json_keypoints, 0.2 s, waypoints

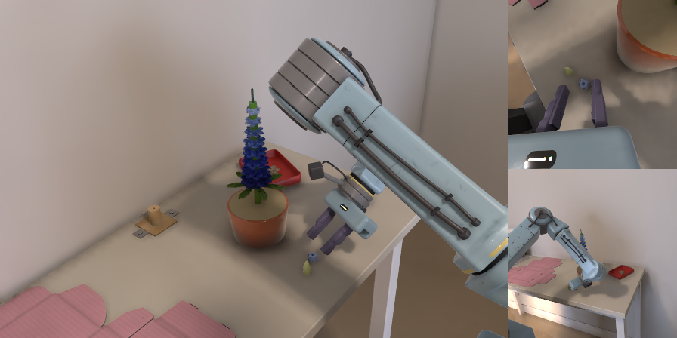R 492 -125 40, 33 70 -64, 91 -41 2, 36. Camera 64 521 665, 56 -64 -53, -77 -64 -4
{"arm": {"points": [452.6, -209.1, 116.4, 466.4, -113.6, 39.7, 517.7, -137.0, 40.6]}}

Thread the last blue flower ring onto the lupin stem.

{"arm": {"points": [451.5, -208.5, 113.1, 464.9, -113.1, 36.2, 516.2, -136.4, 36.9]}}
